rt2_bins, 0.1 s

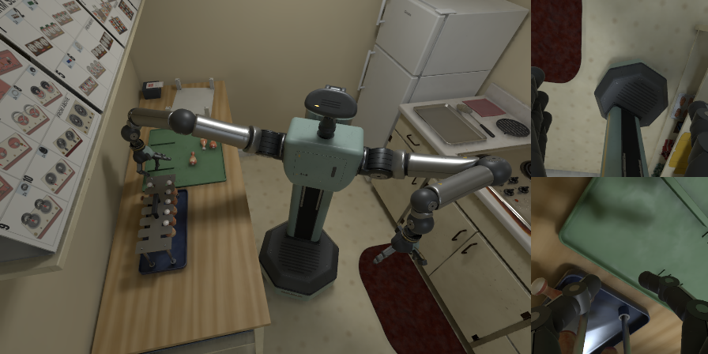R 166 -795 106, -1 11 -99, -93 36 5, 35, tips 0 -27 145, 23 103 129, 0 25 147, -23 101 131. L 354 339 132, 0 0 -100, 48 -88 0, 126, tips 0 76 145, 23 -74 147, 0 -74 147, -23 -74 147. Base. Camera 953 -29 1106, -66 -16 -74, -24 97 1

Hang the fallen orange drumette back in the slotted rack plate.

0 141 125 126 130 127 137 186 128 128 128 128 128 128 128 128 128 128 128 128 128 128 128 128 128 128 0 128 128 128 128 128 128 128 128 128 128 128 128 128 128 128
